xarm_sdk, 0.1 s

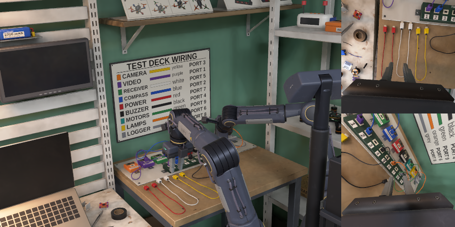R 553 -48 141, 69 -20 -70, 56 -47 68, 26. L 428 246 130, 21 0 -98, 0 -100 0, 27. Base. Camera -767 988 821, 81 -49 -32, -53 -84 -5
right.set_servo_cartesian([553.3, -48.1, 141.3, 135.7, -12.2, 61.5])
right.set_gripper_position(201)
left.set_servo_cartesian([428.1, 246.0, 129.9, -180.0, -12.1, 0.0])
left.set_gripper_position(209)
base.move(0.0, 0.0, 0.0)

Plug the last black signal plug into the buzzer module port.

right.set_servo_cartesian([540.0, -68.6, 122.6, 142.1, -28.0, 39.1])
left.set_servo_cartesian([428.1, 246.0, 129.8, -179.9, -12.1, 0.0])
